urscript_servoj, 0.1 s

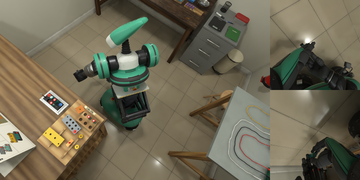R joints 44 -1 -87 36 -94 -12 -21, 419 114 194, 80 58 -18, -36 22 -91, 12, tips 15 30 124, 24 57 125, 6 57 125, -10 40 66, -21 39 59. L joints 50 39 -69 75 82 -46 51, 390 96 272, -59 -67 -44, -54 -7 84, 29, tips 56 -104 74, 27 -144 97, 7 -152 103, -19 -144 98, -39 -121 88. Torso joints 13. Base. Camera -439 280 1798, 33 -26 -91, -34 -93 14
servoj([0.7604, -0.0248, -1.5221, 0.6265, -1.6464, -0.2158, -0.3616]) # right
rq_move(223) # right
set_thumb([0.015, 0.030, 0.124]) # right
set_index([0.024, 0.057, 0.125]) # right
set_middle([0.006, 0.057, 0.125]) # right
set_ring([-0.010, 0.040, 0.066]) # right
set_little([-0.021, 0.039, 0.059]) # right
servoj([0.8678, 0.6818, -1.1976, 1.3148, 1.4256, -0.8077, 0.8849]) # left
rq_move(178) # left
set_thumb([0.056, -0.104, 0.074]) # left
set_index([0.027, -0.144, 0.097]) # left
set_middle([0.007, -0.152, 0.103]) # left
set_ring([-0.019, -0.144, 0.098]) # left
set_little([-0.039, -0.121, 0.088]) # left
set_torso([0.013])
set_base([0.000, 0.000, 0.0000])

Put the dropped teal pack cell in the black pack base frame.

rq_move(255) # right
set_thumb([0.016, 0.045, 0.120]) # right
set_index([0.022, 0.050, 0.123]) # right
set_middle([0.006, 0.053, 0.123]) # right
set_ring([-0.010, 0.040, 0.063]) # right
set_little([-0.020, 0.039, 0.056]) # right
servoj([0.8676, 0.6813, -1.1976, 1.3140, 1.4270, -0.8085, 0.8840]) # left
rq_move(168) # left
set_thumb([0.061, -0.100, 0.076]) # left
set_index([0.030, -0.145, 0.096]) # left
set_middle([0.005, -0.154, 0.101]) # left
set_ring([-0.018, -0.146, 0.096]) # left
set_little([-0.040, -0.123, 0.085]) # left
